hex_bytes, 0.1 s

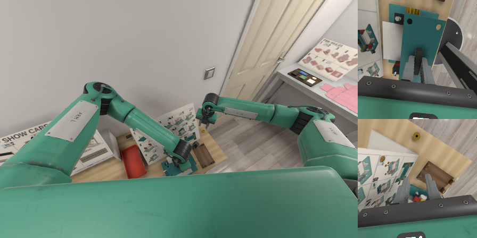R 154 637 403, -1 100 0, 92 1 -39, 32. L 12 685 177, 1 100 0, 45 0 -89, 13. Base. Camera 840, 0 82 58, 100 0 0

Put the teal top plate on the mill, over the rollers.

8007F8801800800800B4F7FB79081C800800800FFF800800800
